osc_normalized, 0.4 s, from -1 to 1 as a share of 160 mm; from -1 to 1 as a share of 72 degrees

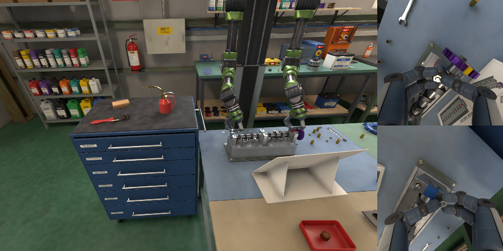R 491 -265 154, -1 0 -100, -77 -64 1, 2, tips 0 -9 129, 12 12 131, -12 9 131. L 491 105 153, -2 0 -100, 85 52 -2, 2, tips 0 9 128, 12 -12 131, -12 -8 129. Base. Camera 1370 -577 802, -83 4 -56, 6 100 -2

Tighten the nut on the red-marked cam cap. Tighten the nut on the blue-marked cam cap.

[-0.003, -0.017, -0.003, 0.000, -0.006, -0.323, 1.00, 0.000, 0.015, -0.015, 0.000, -0.015, -0.009, 0.000, -0.009, -0.009, -0.011, -0.007, -0.006, 0.001, -0.008, -0.326, 1.00, 0.000, -0.009, 0.004, 0.000, 0.000, 0.000, 0.000, 0.000, 0.000, 0.000, 0.000, 0.000]
